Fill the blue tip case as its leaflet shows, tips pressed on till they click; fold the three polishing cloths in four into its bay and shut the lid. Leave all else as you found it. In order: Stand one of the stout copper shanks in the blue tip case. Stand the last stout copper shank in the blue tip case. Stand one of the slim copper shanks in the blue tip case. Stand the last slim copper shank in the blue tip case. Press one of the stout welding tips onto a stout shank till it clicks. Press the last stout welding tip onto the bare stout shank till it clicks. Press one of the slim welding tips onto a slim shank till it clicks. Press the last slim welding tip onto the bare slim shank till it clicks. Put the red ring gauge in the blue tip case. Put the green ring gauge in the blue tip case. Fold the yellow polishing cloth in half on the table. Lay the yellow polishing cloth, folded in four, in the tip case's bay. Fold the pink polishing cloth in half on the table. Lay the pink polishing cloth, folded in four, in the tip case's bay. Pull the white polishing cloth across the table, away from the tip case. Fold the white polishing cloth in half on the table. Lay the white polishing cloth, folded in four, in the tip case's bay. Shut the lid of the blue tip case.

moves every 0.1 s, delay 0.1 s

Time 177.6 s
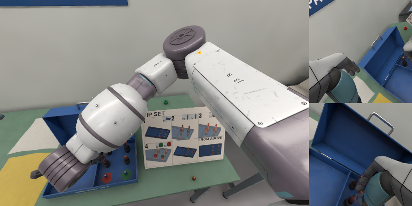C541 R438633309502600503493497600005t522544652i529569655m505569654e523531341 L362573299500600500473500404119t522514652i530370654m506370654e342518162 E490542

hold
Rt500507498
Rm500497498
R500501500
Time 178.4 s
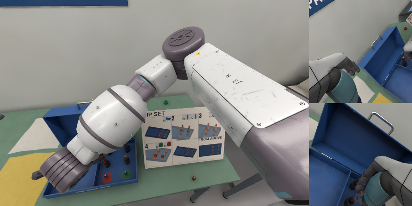C541 R438634309501600504493496600005t522543653i530569655m506569654e523531341 L362573299500600500473500404119t522514652i530370654m506370654e342518162 E490542

R500502500
R500502499
R500502499
R500503500e502508501
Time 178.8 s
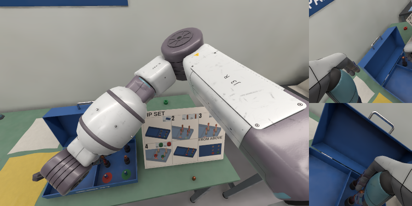C541 R438635309501600505493496600005t522543653i530569655m506569654e522532341 L362573299500600500473500404119t522514652i530370654m506370654e342518162 E490542

R500502500500500501500e505513502
R500502500e506516502
R500502500501500500500e505515502
R500503500
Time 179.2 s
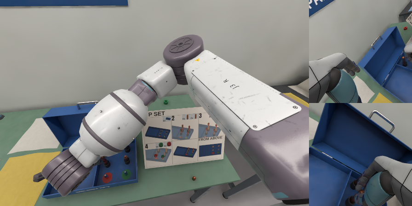C541 R438636309501600505493495600005t522543653i530569655m506569654e524537342 L362573299500600500473500404119t522514652i530370654m506370654e342518162 E490542

R500503500
R500502500
R500502500
R500502500
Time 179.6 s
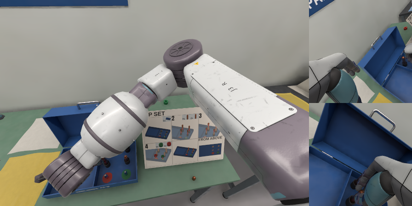C541 R438637309501600505493495600005t522543653i530569655m506569654e524539342 L362573299500600500473500404119t522514652i530370654m506370654e342518162 E490542

R500502500
R500502500
R500503500
R500503499
